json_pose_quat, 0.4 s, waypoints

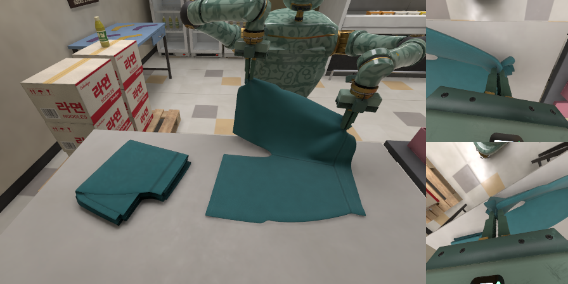R 454 -226 1074, 1 0 -100, 32 95 0, 6. L 586 111 956, 0 0 -100, 23 97 0, 4. Base. Camera 1211 -300 1387, -76 -7 -65, -8 100 -2
{"right": {"position": [0.454, -0.226, 1.074], "rotation": [0.003, 0.165, 0.986, 0.002], "gripper": 0.006}, "left": {"position": [0.586, 0.111, 0.956], "rotation": [0.001, 0.118, 0.993, 0.001], "gripper": 0.004}, "base": [0.000, 0.000, 0.000]}

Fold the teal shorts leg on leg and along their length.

{"right": {"position": [0.525, -0.241, 1.084], "rotation": [0.045, 0.165, 0.985, -0.005], "gripper": 0.004}, "left": {"position": [0.622, 0.104, 0.961], "rotation": [0.023, 0.119, 0.993, -0.001], "gripper": 0.001}}
